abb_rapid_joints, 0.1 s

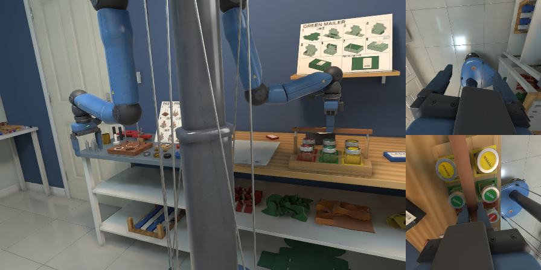R joints 104 7 98 0 -105 31, -16 -602 963, 0 0 -100, -71 71 0, 21. L joints 31 -7 111 0 -104 0, 345 375 946, 0 0 -100, 52 -86 0, 94. Torso joints 830. Base. Camera -925 283 1284, 91 -31 -26, -34 -94 -7
T_ROB_R: MoveAbsJ [104.0,7.1,98.1,0.1,-105.2,30.9], vmax, fine, tool0;
T_ROB_R: g_MoveTo 21.2;
T_ROB_L: MoveAbsJ [31.1,-7.1,110.8,0.1,-103.7,-0.1], vmax, fine, tool0;
T_ROB_L: g_MoveTo 94.0;
Set_torso [830.1];
Set_base [0.0,0.0,0.0];

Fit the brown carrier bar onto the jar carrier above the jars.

T_ROB_R: MoveAbsJ [104.0,7.1,97.5,0.1,-104.6,30.9], vmax, fine, tool0;
T_ROB_R: g_MoveTo 15.3;
Set_base [0.2,-0.1,0.0];
